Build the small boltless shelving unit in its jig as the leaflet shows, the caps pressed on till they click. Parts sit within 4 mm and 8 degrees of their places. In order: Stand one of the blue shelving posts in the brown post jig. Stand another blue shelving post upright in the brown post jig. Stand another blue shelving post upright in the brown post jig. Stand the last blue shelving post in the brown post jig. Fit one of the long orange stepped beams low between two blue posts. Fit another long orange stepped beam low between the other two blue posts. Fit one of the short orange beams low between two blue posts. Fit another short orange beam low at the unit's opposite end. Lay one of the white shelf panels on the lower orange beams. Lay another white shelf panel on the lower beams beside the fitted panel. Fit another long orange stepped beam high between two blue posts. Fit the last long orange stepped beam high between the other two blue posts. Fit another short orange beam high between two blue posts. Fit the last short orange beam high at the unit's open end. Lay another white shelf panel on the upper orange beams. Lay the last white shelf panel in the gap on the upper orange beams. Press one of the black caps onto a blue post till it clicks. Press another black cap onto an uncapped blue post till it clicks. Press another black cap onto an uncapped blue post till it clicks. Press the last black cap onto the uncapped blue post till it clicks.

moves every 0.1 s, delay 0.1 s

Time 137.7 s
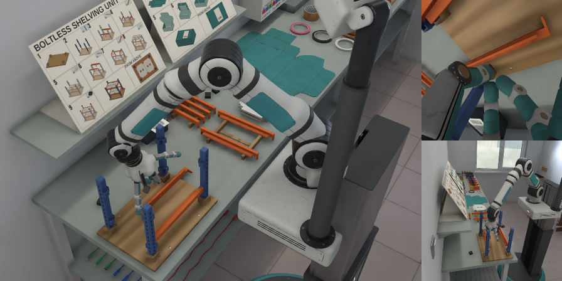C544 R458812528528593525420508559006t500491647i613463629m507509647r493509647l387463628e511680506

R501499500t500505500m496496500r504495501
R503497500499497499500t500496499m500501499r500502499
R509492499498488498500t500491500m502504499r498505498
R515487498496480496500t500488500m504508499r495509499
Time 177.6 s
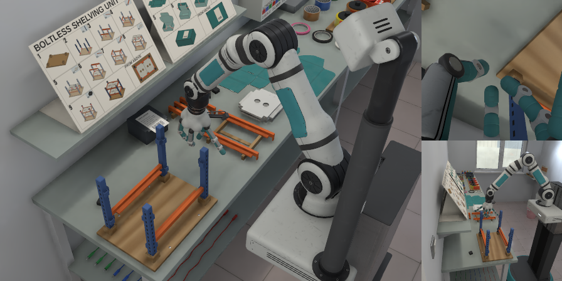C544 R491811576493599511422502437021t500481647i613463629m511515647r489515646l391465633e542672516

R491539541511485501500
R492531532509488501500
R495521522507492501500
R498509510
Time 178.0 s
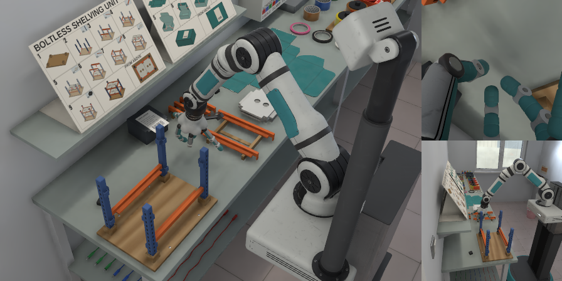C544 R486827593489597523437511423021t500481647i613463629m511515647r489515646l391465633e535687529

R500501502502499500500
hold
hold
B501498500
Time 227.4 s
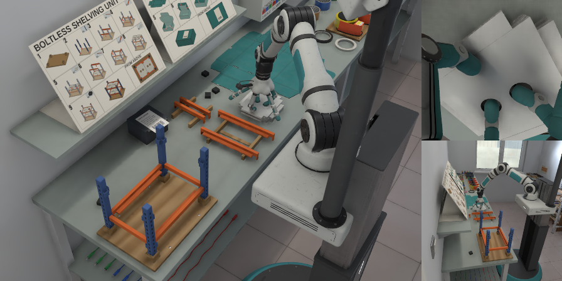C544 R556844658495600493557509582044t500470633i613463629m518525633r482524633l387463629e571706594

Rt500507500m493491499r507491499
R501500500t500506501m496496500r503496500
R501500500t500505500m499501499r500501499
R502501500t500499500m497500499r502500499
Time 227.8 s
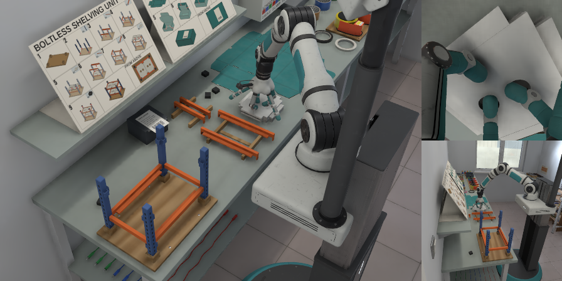C544 R556844659495600493557508582028t500480632i613463629m515517634r485517633l387463629e571707594

R502501501t500500499i498501502m496498498r504498498l502500502
R502501501t500501498i494502505m495495497r505495497l506502505
R502501500t500504497m494495496r506495496
Ri494502505l506502505
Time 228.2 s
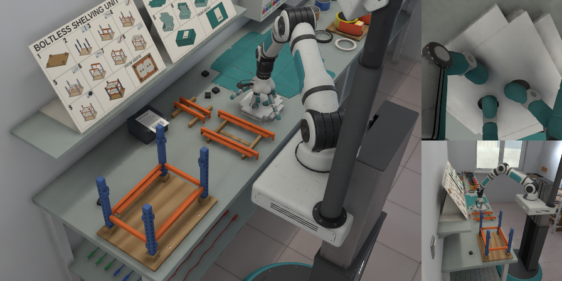C544 R557844660495600494557508582024t500482630i609465633m515515633r485515632l392465633e572707595

Ri494502505m494497497r506497497l506502505
Rt500501500i494502505l506502505
Ri494502504m494498497l506502504
Ri494502504l506502504
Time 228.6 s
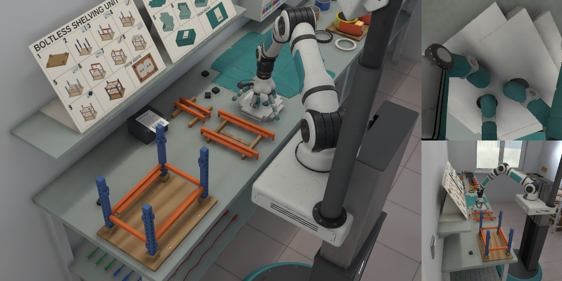C544 R557844660495600494557508582021t500484629i603467637m515514632r485514632l397467637e572707595

R500499499500500500500i493502504l506502504
Ri493502504l507502504
Ri493502504l507502504
Ri493502504
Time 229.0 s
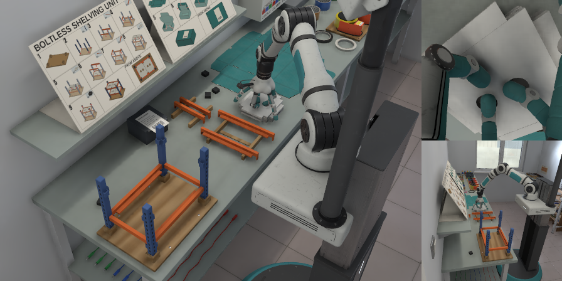C544 R557844660496600494557507582021t500484629i594469642m514513632r485514632l406469643e572707595

Rl504501502
Rl503501501
R499498498l503501501
R498496498500500501500
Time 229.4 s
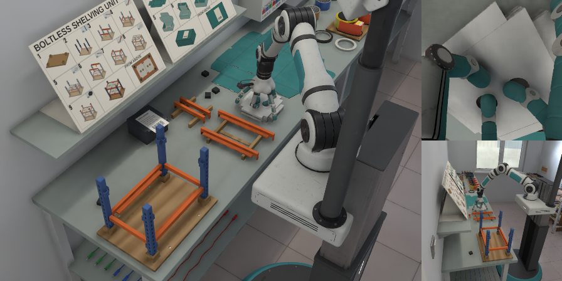C544 R557844660495600494557508582021t500484629i590471645m514513632r485514632l410471645e572707595

R499492498501500500500
R500487499503500498500
R500482498505500497500
R499480498505500497500
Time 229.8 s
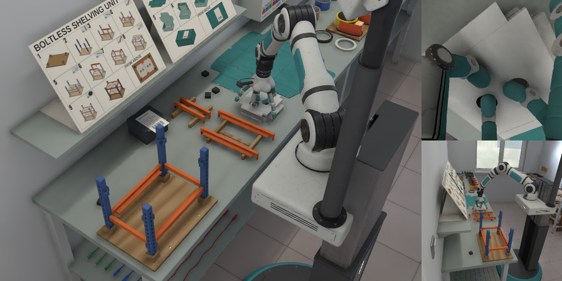C544 R556840660497600498557503582021t500484629i590471645m515513632r485513632l411471645e571702592

R500487499503500498500
R500495499
hold
hold
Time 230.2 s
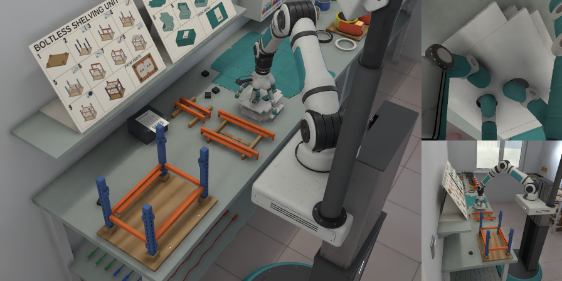C544 R556837660499600500558500582021t500484629i590471645m515513632r485513632l411471645e571700591

hold
hold
R500498498
R499498498
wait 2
R493492487501496499500
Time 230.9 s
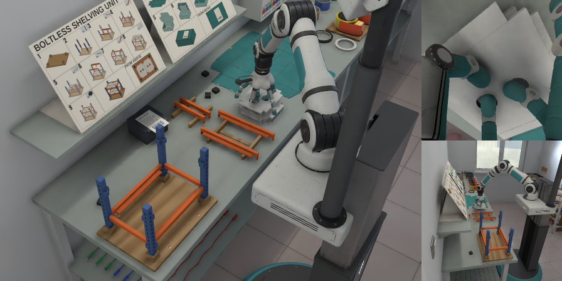C544 R556837660499600500557500582021t500484629i590471645m515513632r485513632l411471645e570699591

R485485475501492499500
R479480468501490500500
R478479466501489500500
R478479465501489500500
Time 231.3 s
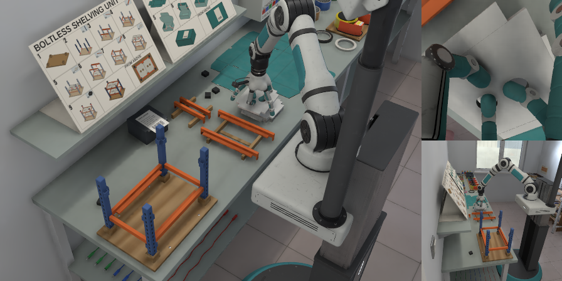C544 R549831649500600502548499588021t500484629i590471645m515513632r485513632l411471645e566689583

R478479465501489500500
R477479465501489500500
R477479465500489499500
R478479465500489499500
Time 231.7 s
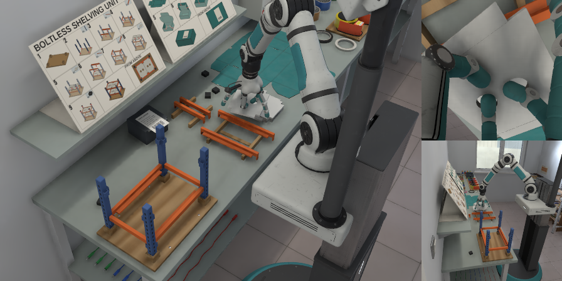C544 R541823637500600503534497594021t500484629i590471645m515513632r485513632l411471645e563681575

R478479466501489500500
R478479466501488500500
R478479465500488499500
R478479465500489499500
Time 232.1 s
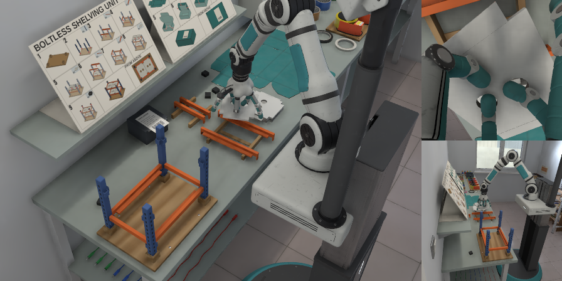C544 R530813620500600505515495599021t500484629i590471645m515513632r485513632l411471645e560670560

R478479466500489500500
R479479466501489500500
R479479466501489500500
R478479466500489499500
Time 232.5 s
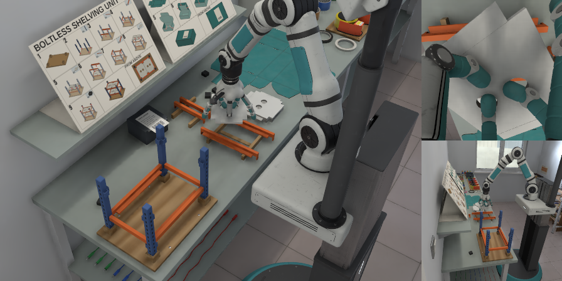C544 R520805605500600506499494600021t500484629i590471645m515513632r485513632l411471645e559663548

R478479466500488499500
R478479466500488499500
R479479466500489500500
R478479466501489500500
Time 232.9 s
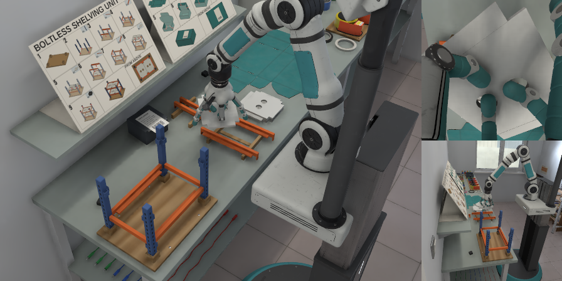C544 R511796591501600507481493598021t500484629i590471645m515513632r485513632l411471645e561659537

R478479466501489499500
R478480466500489499500
R479480467500489499500
R479479467500489499500
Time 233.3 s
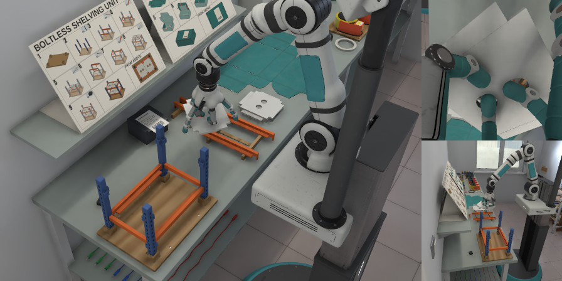C544 R502789578501600509467492594021t500484629i590471645m515513632r485513632l411471645e563657530

R479479466500489499500
R478481466500488499500
R477483466500488499500
R477486465500489498500
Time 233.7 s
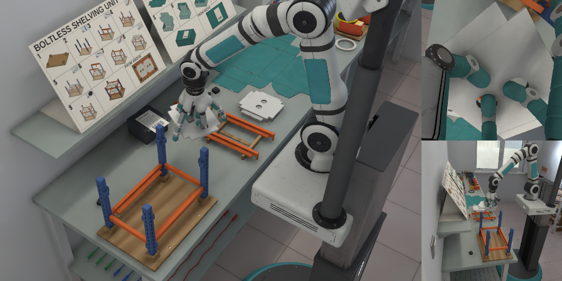C544 R491780561501599510450492586021t500484629i590471645m515513632r485513632l411471645e564655522

R477490464500489498500
R477495464500488498500
R478499465500489497500
R481504467500490497500
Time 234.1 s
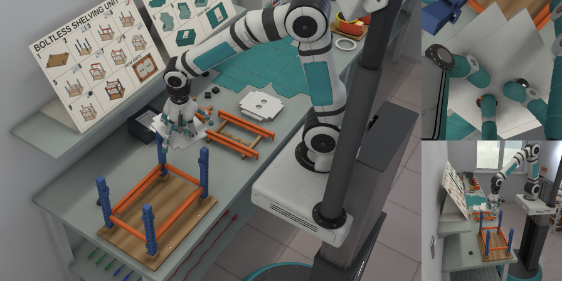C544 R481776545503599511435493576021t500484629i590471645m515513632r485513632l411471645e559656519

R482509469500490499500
R484514472499490500500
R487519476498491500500
R488525482497492500500
